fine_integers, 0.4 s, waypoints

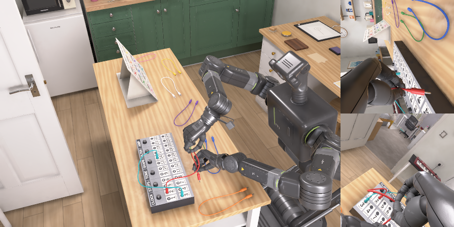R 570 53 254, 17 3 -98, 97 18 18, 0, tips 17 40 107, 19 51 108, 7 45 63, -11 43 56, -22 42 51. L 549 37 126, 72 -19 -67, 21 98 -4, 0, tips 16 -43 125, 24 -51 126, 6 -46 125, -10 -40 64, -21 -39 57. Base. Camera 887 928 1213, -20 -75 -63, -95 31 -6
57016,5330,25407,19352,23208,2057,0,1746,3977,10730,1911,5111,10829,674,4476,6259,-1051,4250,5597,-2194,4174,5063,54895,3698,12590,2255,22930,-1620,0,1644,-4292,12461,2374,-5113,12563,583,-4633,12482,-958,-3973,6361,-2085,-3909,5677,0,0,0

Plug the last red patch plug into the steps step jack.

57018,5333,25401,19347,23207,2055,49,2063,6132,9161,2433,3134,9212,672,4480,6302,-1074,4273,5576,-2152,4173,5055,53329,4090,14121,2253,22926,-1621,2595,1458,-2640,12439,2397,-6703,12549,606,-6663,12540,-962,-3993,6486,-2108,-3908,5961,-4,0,-1
